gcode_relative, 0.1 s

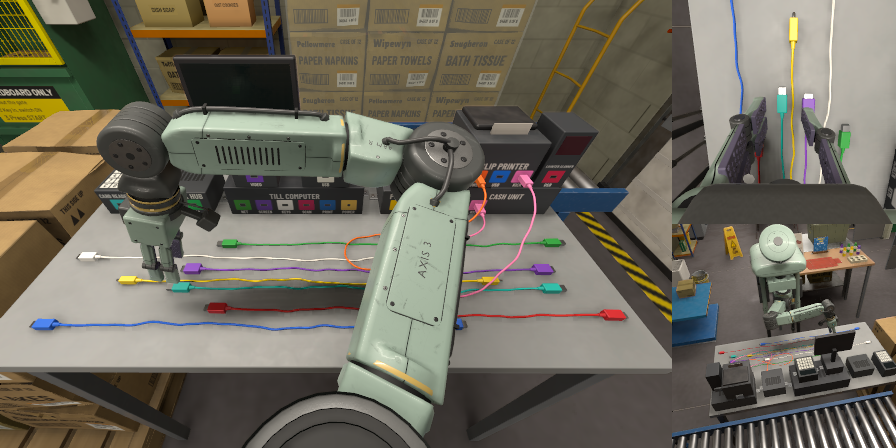R 552 295 86, 0 26 -97, 100 0 0, 42. Base. Head 0 45. Camera 237 0 496, 71 0 -71, 0 -100 0

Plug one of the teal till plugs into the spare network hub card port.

G91 G1 X-1.1 Y-0.8 Z-10.0 A0.0 B0.0 C0.0 S27.2
